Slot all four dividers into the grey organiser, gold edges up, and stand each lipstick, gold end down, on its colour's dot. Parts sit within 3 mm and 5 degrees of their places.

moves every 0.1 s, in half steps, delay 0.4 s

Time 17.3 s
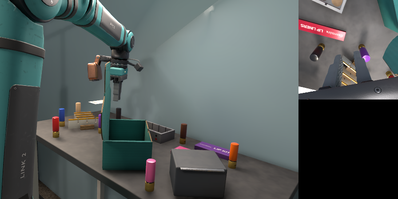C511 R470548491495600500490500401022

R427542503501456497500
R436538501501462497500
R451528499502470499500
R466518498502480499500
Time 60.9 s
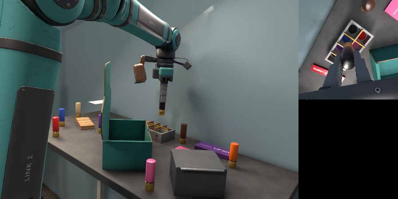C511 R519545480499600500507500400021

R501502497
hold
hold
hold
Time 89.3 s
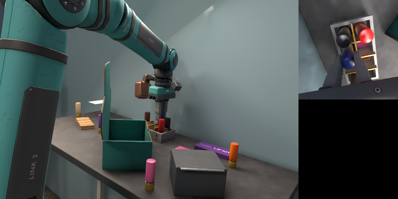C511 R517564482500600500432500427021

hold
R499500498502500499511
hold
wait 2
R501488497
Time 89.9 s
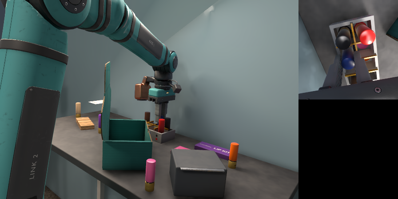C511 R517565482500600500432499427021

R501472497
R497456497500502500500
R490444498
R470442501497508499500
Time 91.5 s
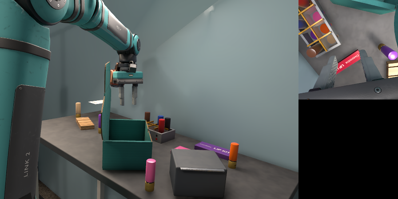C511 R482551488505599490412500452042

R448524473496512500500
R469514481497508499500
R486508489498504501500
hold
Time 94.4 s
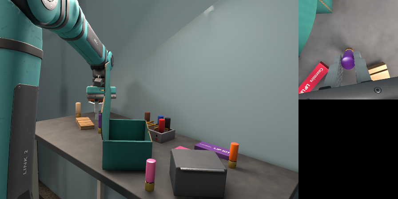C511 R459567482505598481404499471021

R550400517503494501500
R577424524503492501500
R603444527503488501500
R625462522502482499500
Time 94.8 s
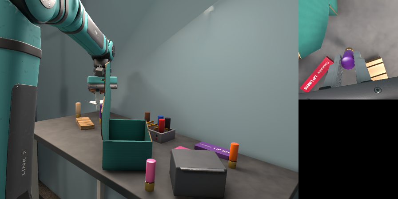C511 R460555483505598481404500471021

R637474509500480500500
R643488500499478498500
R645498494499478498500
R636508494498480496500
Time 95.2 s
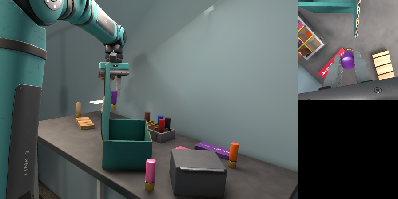C511 R473542487505598483406499466021

R618514494498482496500
R588514494498486496500
R561510494499490498500
R533506496
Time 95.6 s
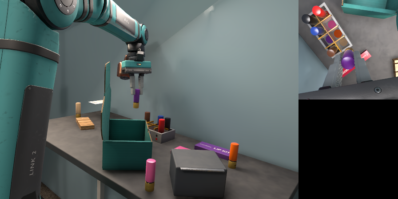C511 R496541488507598484411499455021

R516502497
hold
hold
hold
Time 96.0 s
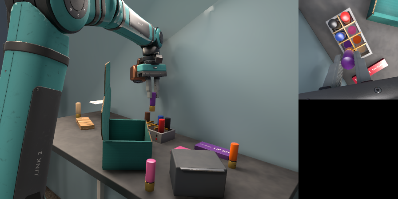C511 R510543488510598483415500448021

R500512496
R500530496
R500554496
R500572496
R501576497
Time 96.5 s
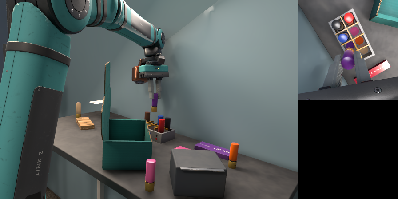C511 R511544488510598483415500448021

R500572496
R499558498
R499546498
R499532498
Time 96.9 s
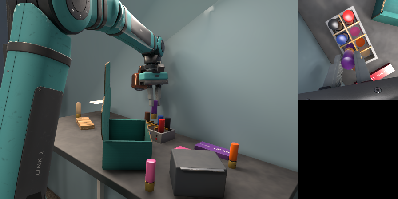C511 R511553488510598483415500448021

R501522497
hold
hold
hold
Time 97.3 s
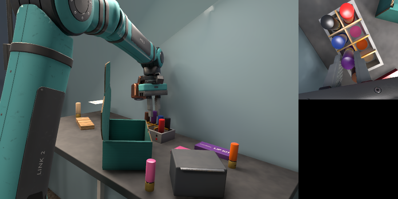C511 R511563488510598483415500448021

hold
R499498498500500500511
hold
hold
hold
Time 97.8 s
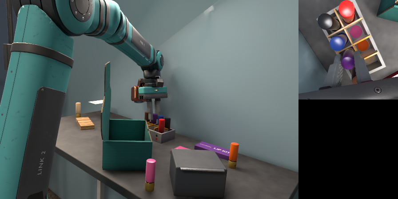C511 R511565488510598483415500448021

R501488497
R501472497
R504454494
R508442488
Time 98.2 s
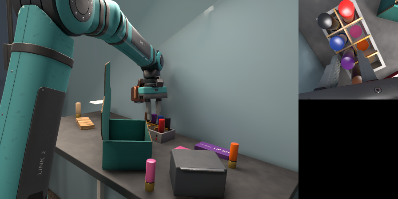C511 R511565488510598483415500448032

R520440471503504501500
R539446447503508503500
R559454422506514504510
R574466404506516504500
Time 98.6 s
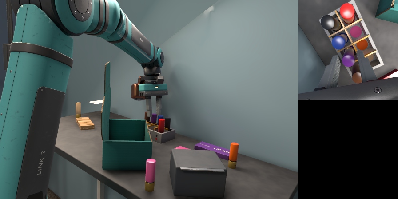C511 R512561488510598483415500448032

R582478396508520503500
R585490392508522503500
R586498392508524503500
R586506392508524503500
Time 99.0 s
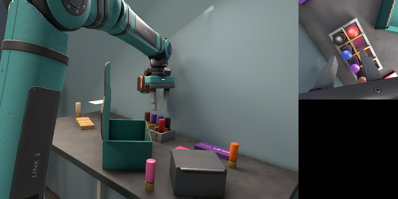C511 R518553479508599485412499452042

R588508391508524503500
R589508393507524501500
R589504393507524501500
R590502394509524500500
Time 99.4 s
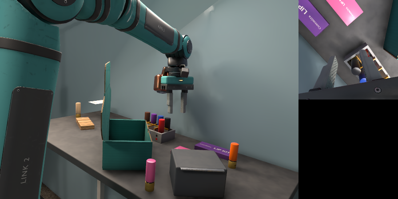C511 R532551463504599489407499463042

R590502394509524500500
R593504395509526500500
R588510404506524499500
R579516415506522499500
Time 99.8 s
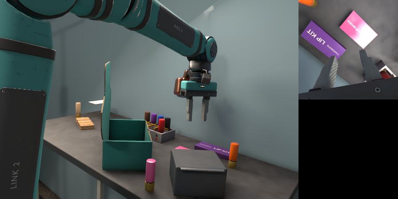C511 R547553446501600493403499476042

R563520431504516500500
R543518451502512499500
R526512470502508499500
hold
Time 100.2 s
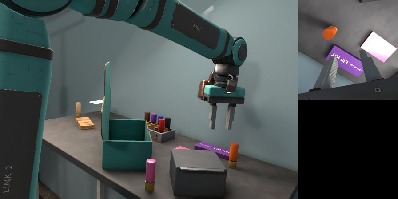C511 R562554429500600498401499490042

hold
hold
hold
hold
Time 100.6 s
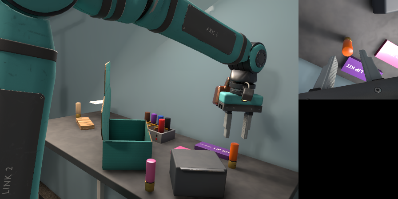C511 R570557422499600500400499497042

R498498501
R496498502
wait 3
R497512499
R497526497
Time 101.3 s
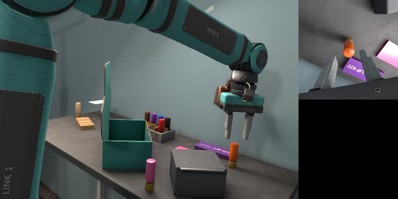C511 R570557422499600500400499497042

R497542497
R497546499
R497540499
R498528501
R497516499
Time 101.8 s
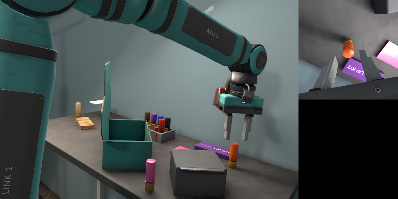C511 R570559422499600500400499497042

hold
hold
R497498499500500500475
hold
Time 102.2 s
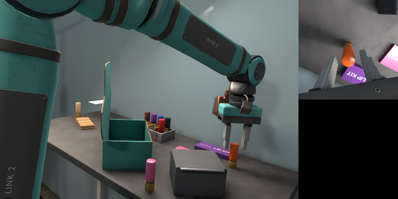C511 R570566422499600500400499497042

hold
hold
hold
R498498501500500500495
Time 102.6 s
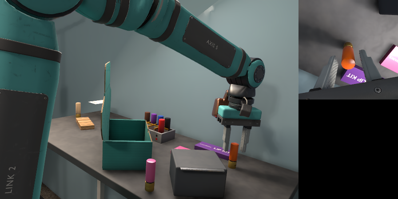C511 R570567421499600500400499497032

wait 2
R499480498
R497456499
R493422503
R485398509
R473392523
R458404537
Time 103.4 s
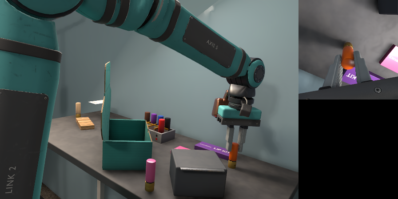C511 R570567422499600500400499497021

R436428556
R417448574
R404466587
R396478595
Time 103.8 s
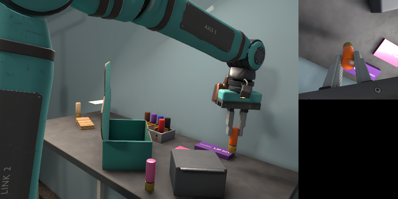C511 R568553423499600500400499497021

R393486596
R392490599
R392494599
R392496599
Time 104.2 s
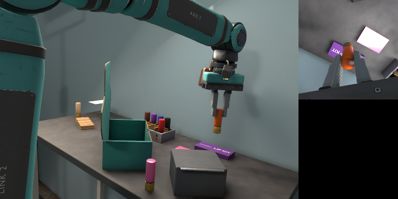C511 R556543433500600500400500497021

R392498599
R392498599502498499500
R392502599
R393504598
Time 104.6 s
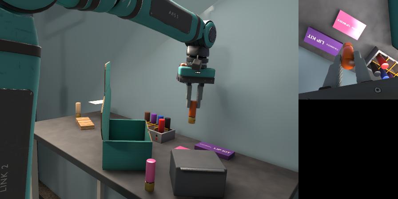C511 R539541449500600500400500497021

R404506593501500502500
R417508583
R439508564
R458508544501502502500
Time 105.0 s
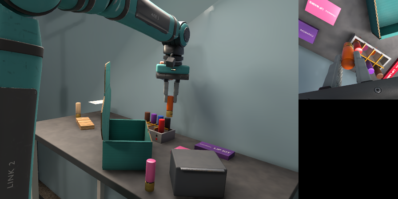C511 R521541465500600500400500496021

R478502524
hold
hold
hold
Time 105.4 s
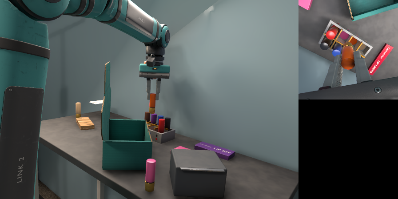C511 R507543479500600500400500496021

hold
hold
hold
R502498495
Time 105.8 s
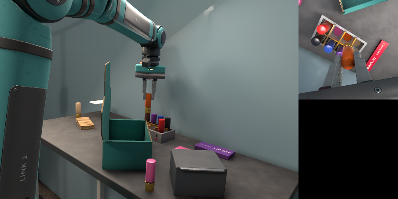C511 R504543482499600500400499497021

hold
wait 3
R501512497
R502530499
R502556499
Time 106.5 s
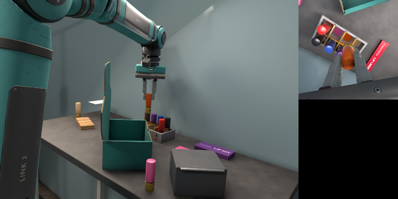C511 R504543482499600500400499497021

R502572499
R501578497
R498572496
R498558496
R498546496
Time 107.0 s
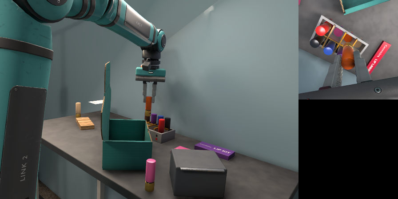C511 R505548482499600500400499497021

R499532498
R499522498
hold
hold
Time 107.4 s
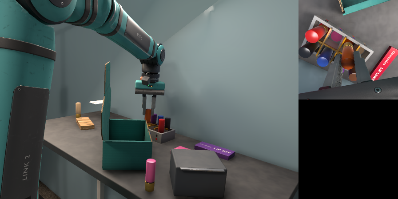C511 R505560482499600500400499497021

hold
R501498497
hold
hold
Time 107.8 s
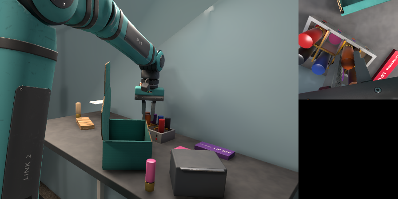C511 R505565482499600500400499497021

R499498498500500500511
hold
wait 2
R501486497
R501470497
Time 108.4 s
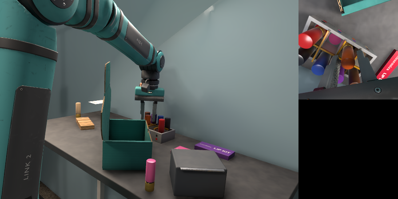C511 R505565482499600500400499497032

R500452491
R501442482
R500444458
R500452425
R501466394500500500510
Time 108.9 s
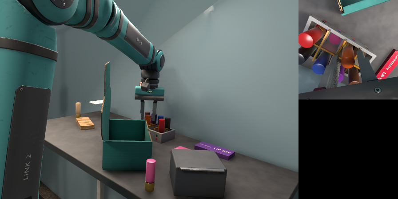C511 R505564482499600500400499497032

R503478369
R501488356
R502492352
R501496350
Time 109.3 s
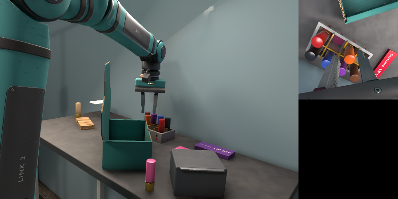C511 R505555477499600500400499497032

R503496349
R501498350
R501498350
R501498350
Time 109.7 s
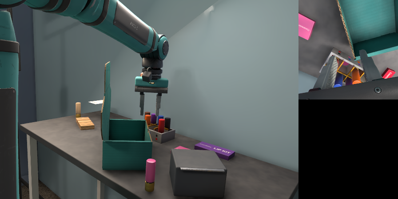C511 R506553455499600500400499497042

R501498350
R501498350
R501500350
R501506359
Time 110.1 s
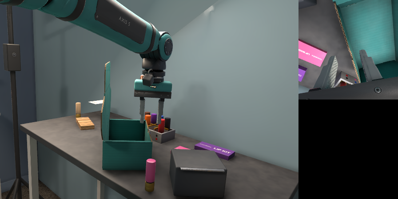C511 R506553431499600501400499497042

R500514372
R500518396
R500520425
R500516453
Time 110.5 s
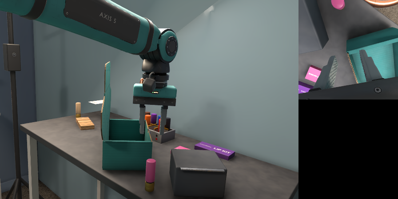C511 R507553407499600501400499497042

hold
hold
hold
hold
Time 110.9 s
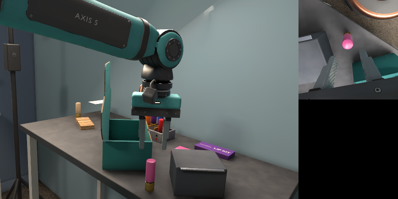C511 R507555388499600501400499497042

hold
hold
hold
R498498501
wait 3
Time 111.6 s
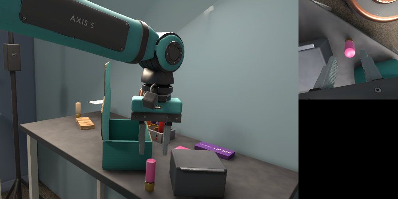C511 R508557386499600500400499497042

R497514497
R495530498
R495544498
R496548500
R497542499
R499530498
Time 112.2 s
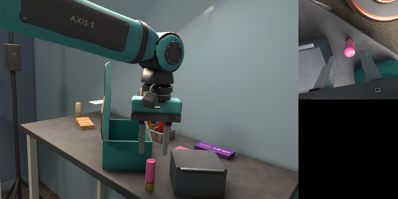C511 R508557386499600500400499497042

R499518498
hold
hold
R499498498500500500475
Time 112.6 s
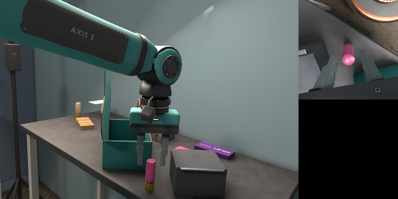C511 R507565386499600500400499497042

hold
hold
hold
hold
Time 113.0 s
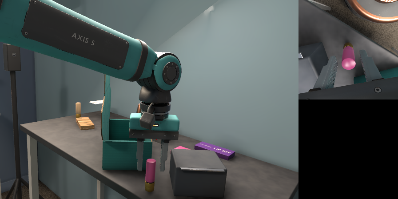C511 R507567386499600500400499497042

R497498499500500500495
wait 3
R500478500
R500456500
R501420506
R500394513
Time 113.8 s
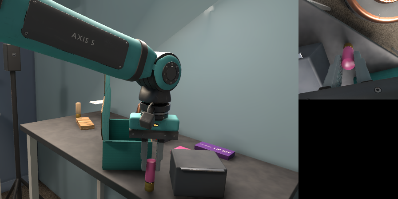C511 R507567386499600500400499497021

R502388532
R502400552
R505424582
R507444609
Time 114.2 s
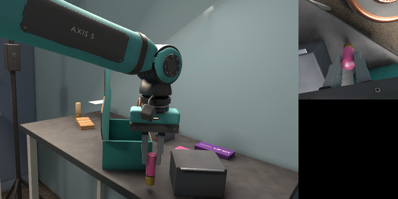C511 R507561386499600500400499497021

R507464629
R508478642
R506488647
R506494647
